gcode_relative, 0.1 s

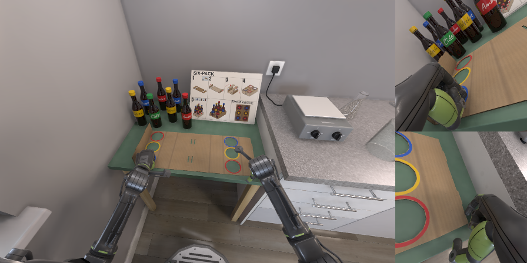R 456 -213 1, -4 11 -99, 70 -71 -11, 31, tips 16 18 106, 15 83 109, 6 44 74, -10 40 66, -22 39 59. L 488 273 11, 41 11 -91, -88 -21 -42, 0, tips 21 -44 80, 16 -53 126, 6 -43 75, -10 -40 66, -22 -39 60. Base. Head 6 45. Camera 99 8 627, 71 8 -70, 11 -99 0

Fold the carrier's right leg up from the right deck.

T1 G91 G1 X-0.1 Y-0.1 Z3.0 A1.7 B0.2 C-0.2 S16.1
T1 M100 (index) 0.3 -1.3 0.1
T2 M100 (index) 0.1 1.9 -0.7
